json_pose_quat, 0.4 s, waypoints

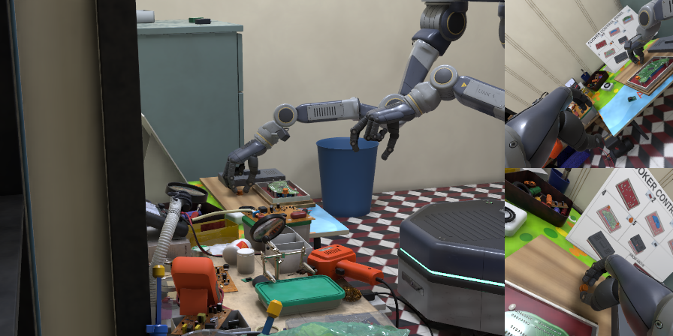R 682 -199 352, 10 0 -99, 99 0 10, 17, tips 15 31 125, 24 63 125, 6 63 125, -10 40 66, -21 39 59. L 430 132 508, 30 -7 -95, -93 20 -31, 57, tips 15 -10 124, 23 -83 125, 6 -83 125, -10 -41 66, -21 -39 59. Base. Camera 1129 1888 903, -22 -95 -23, -97 23 -2
{"right": {"position": [0.682, -0.199, 0.352], "rotation": [0.037, 0.706, 0.706, 0.036], "gripper": 0.017, "thumb": [0.015, 0.031, 0.125], "index": [0.024, 0.063, 0.125], "middle": [0.006, 0.063, 0.125], "ring": [-0.010, 0.040, 0.066], "little": [-0.021, 0.039, 0.059]}, "left": {"position": [0.430, 0.132, 0.508], "rotation": [0.096, -0.621, 0.768, -0.123], "gripper": 0.057, "thumb": [0.015, -0.010, 0.124], "index": [0.023, -0.083, 0.125], "middle": [0.006, -0.083, 0.125], "ring": [-0.010, -0.041, 0.066], "little": [-0.021, -0.039, 0.059]}, "base": [0.000, 0.000, 0.000]}

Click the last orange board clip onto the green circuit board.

{"right": {"position": [0.681, -0.200, 0.347], "rotation": [0.038, 0.706, 0.706, 0.037], "thumb": [0.016, 0.030, 0.124], "index": [0.024, 0.063, 0.126], "middle": [0.006, 0.063, 0.126]}, "left": {"thumb": [0.015, -0.011, 0.124], "index": [0.023, -0.082, 0.125], "ring": [-0.010, -0.041, 0.065]}}
